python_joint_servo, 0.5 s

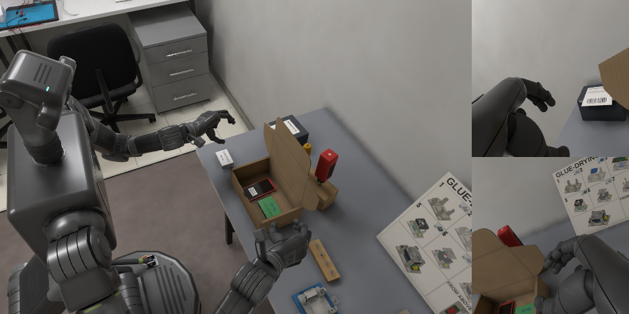R joints 13 56 -1 120 68 -48 69, 490 -252 220, 29 83 -48, 94 -33 -1, 40, tips 15 19 124, 24 74 125, 6 74 125, -10 40 66, -21 39 60. L joints 18 22 -32 129 -31 -84 71, 496 193 146, 65 0 -76, -64 -54 -54, 60, tips 15 -9 124, 23 -84 125, 6 -84 125, -10 -40 66, -21 -39 59. Torso joints 281. Base. Camera 193 -627 1033, 25 60 -76, 93 -38 1
right.servo_j([0.234, 0.983, -0.015, 2.088, 1.183, -0.835, 1.209])
right.gripper.move(0.040)
right.move_thumb(0.015, 0.019, 0.124)
right.move_index(0.024, 0.074, 0.125)
right.move_middle(0.006, 0.074, 0.125)
right.move_ring(-0.010, 0.040, 0.066)
right.move_little(-0.021, 0.039, 0.060)
left.servo_j([0.321, 0.383, -0.550, 2.247, -0.536, -1.462, 1.236])
left.gripper.move(0.060)
left.move_thumb(0.015, -0.009, 0.124)
left.move_index(0.023, -0.084, 0.125)
left.move_middle(0.006, -0.084, 0.125)
left.move_ring(-0.010, -0.040, 0.066)
left.move_little(-0.021, -0.039, 0.059)
torso.move(0.281)
base.move(0.000, 0.000, 0.000)

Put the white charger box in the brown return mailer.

right.servo_j([0.234, 0.983, -0.015, 2.088, 1.184, -0.834, 1.208])
right.move_index(0.024, 0.075, 0.125)
left.servo_j([0.293, 0.633, -0.398, 2.186, 0.194, -1.169, 1.106])
left.move_thumb(0.015, -0.010, 0.124)
